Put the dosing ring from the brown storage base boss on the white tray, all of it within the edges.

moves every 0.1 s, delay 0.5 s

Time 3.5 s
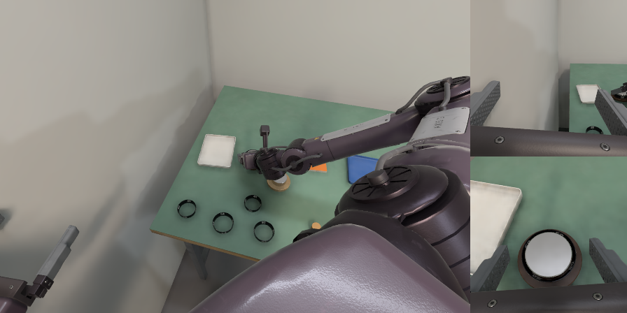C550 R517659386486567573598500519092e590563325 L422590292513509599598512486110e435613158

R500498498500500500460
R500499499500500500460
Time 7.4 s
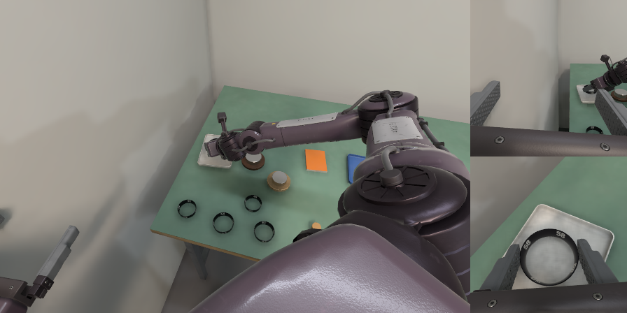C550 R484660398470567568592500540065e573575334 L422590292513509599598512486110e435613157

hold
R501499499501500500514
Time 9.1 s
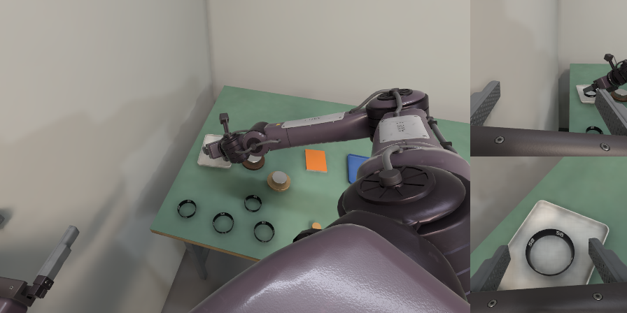C550 R486655394470567568592500540097e576574333 L422590292513509599598512486110e435613157

R501496497
hold
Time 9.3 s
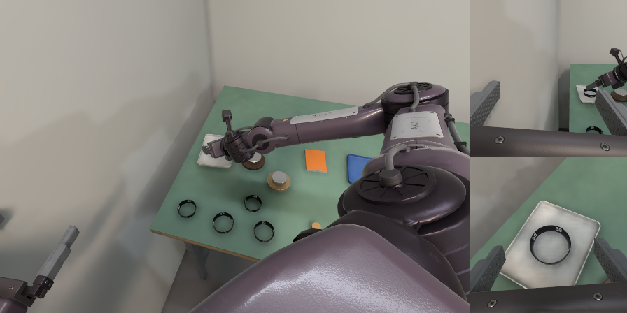C550 R488648389470567568592500540109e580569332 L422590292513509599598512486110e435613158

hold
hold
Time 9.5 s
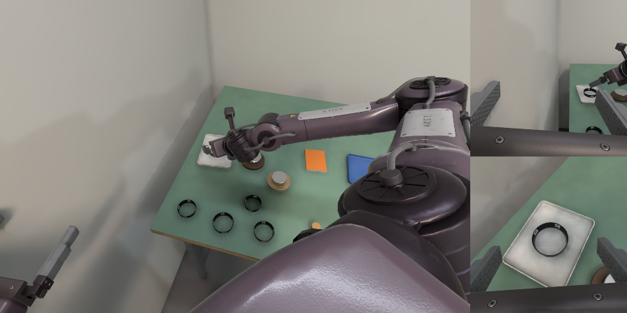C550 R490643385470567568592500540110e584566331 L422590292513509599598512486110e435613158

hold
hold
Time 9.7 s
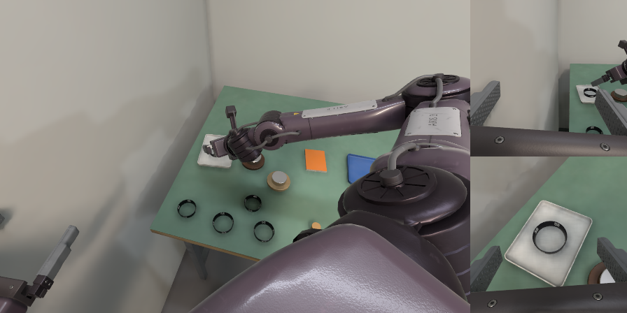C550 R490641384470567568592500540110e585564330 L422590292513509599598512486110e435613158

hold
hold
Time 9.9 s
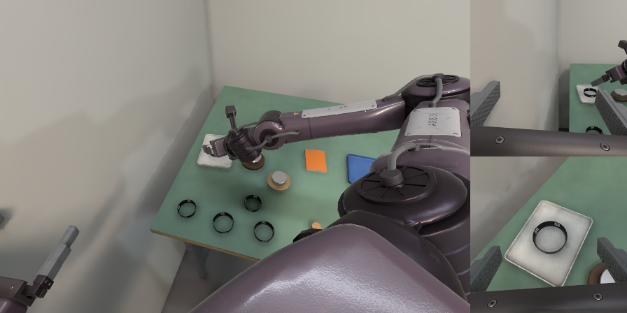C550 R490641384470567568592500540110e585564330 L422590292513509599598512486110e435613158

hold
hold
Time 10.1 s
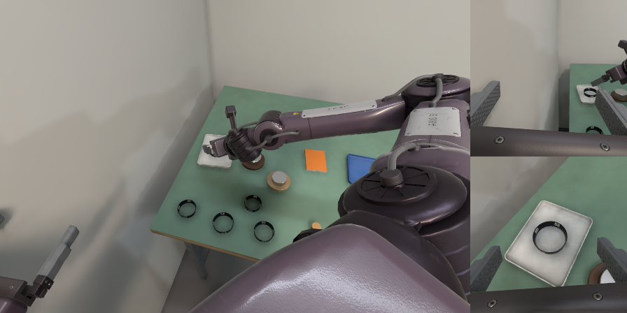C550 R490641384470567568592500540110e585564330 L422590292513509599598512486110e435613158

hold
hold
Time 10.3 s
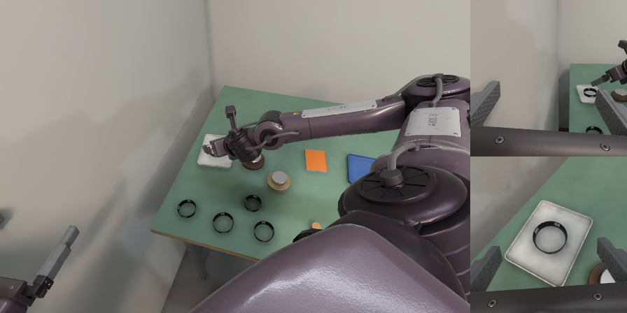C550 R490641384470567568592500540110e585564330 L422590292513509599598512486110e435613158

hold
hold
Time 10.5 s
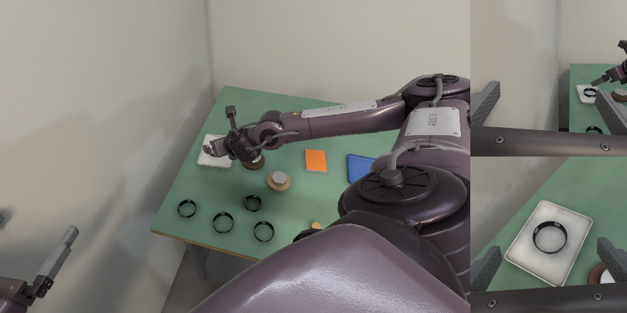C550 R490641384470567568592500540110e585564330 L422590292513509599598512486110e435613158

done
